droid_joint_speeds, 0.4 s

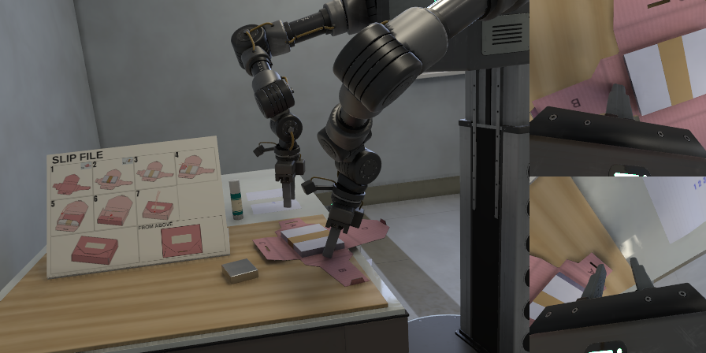R joints 80 19 -126 107 -63 -20 27, 402 -210 71, 0 -14 -99, -49 -86 12, 44. L joints 68 14 -124 104 -41 -46 -41, 409 76 25, 31 -17 -94, -49 -87 0, 0. Torso joints 745. Base. Camera 755 966 432, -23 -94 -23, -96 26 -10

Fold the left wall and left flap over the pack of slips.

[-0.11, 0.19, 0.04, -0.03, 0.15, -0.09, -0.97, 0.60, 0.00, 0.00, 0.00, 0.00, 0.00, 0.00, 0.00, 1.00, -0.001, 0.000, 0.000, 0.000]
